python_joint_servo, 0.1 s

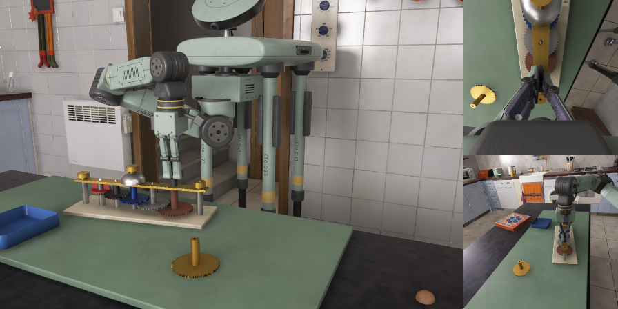R joints 40 112 -70 114 -61 97 -31, 590 158 131, 0 0 -100, -93 -36 0, 6. Torso joints 496. Base. Camera 1258 811 395, -79 -57 -24, -58 81 0
arm.servo_j([0.703, 1.961, -1.221, 1.995, -1.068, 1.701, -0.541])
arm.gripper.move(0.006)
torso.move(0.496)
base.move(0.000, 0.000, 0.000)

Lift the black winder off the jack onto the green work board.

arm.servo_j([0.703, 1.965, -1.217, 1.994, -1.063, 1.705, -0.541])
arm.gripper.move(0.000)
